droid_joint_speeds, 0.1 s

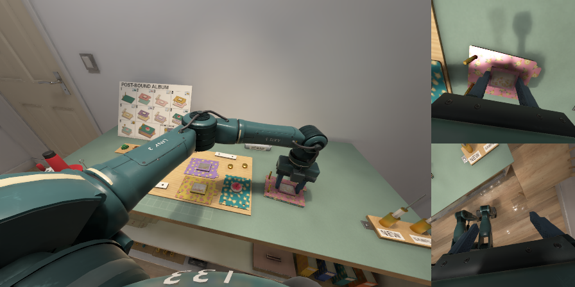R joints 15 126 0 120 128 -87 24, 304 -372 251, 0 0 -100, 0 -100 0, 110. L joints 86 4 -95 67 -91 84 73, 513 -24 23, 0 0 -100, 17 -99 0, 55. Torso joints 309. Base. Head 29 36. Camera 106 43 452, 71 39 -59, 49 -87 0

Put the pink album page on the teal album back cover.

[-0.01, 0.00, 0.01, -0.01, 0.00, 0.00, 0.00, 0.00, -0.01, -0.01, -0.01, -0.02, 0.00, -0.01, -0.01, 0.59, 0.000, 0.000, 0.000, 0.00, 0.00, 0.00]
